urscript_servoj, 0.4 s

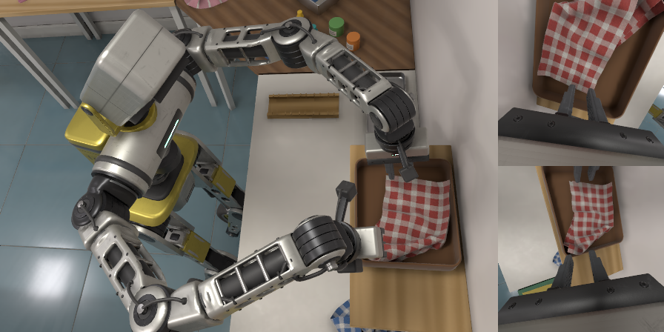R joints 109 31 -85 70 104 -83 -65, 577 -125 418, 29 34 -89, 90 23 38, 30. L joints 105 7 -88 46 93 -93 -36, 602 64 360, 19 -3 -98, -95 -25 -18, 23. Torso joints 444. Base. Camera 592 -376 1222, -30 38 -88, 92 34 -17
servoj([1.9006, 0.5457, -1.4810, 1.2208, 1.8181, -1.4474, -1.1425]) # right
rq_move(184) # right
servoj([1.8386, 0.1202, -1.5438, 0.8055, 1.6266, -1.6283, -0.6327]) # left
rq_move(202) # left
set_torso([0.444])
set_base([0.000, 0.000, 0.0000])

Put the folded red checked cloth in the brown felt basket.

servoj([1.8981, 0.6966, -1.4553, 1.4079, 1.8926, -1.5219, -1.0834]) # right
servoj([1.8161, 0.0811, -1.5399, 0.7216, 1.6512, -1.6775, -0.6729]) # left
set_base([0.000, 0.000, -0.0001])
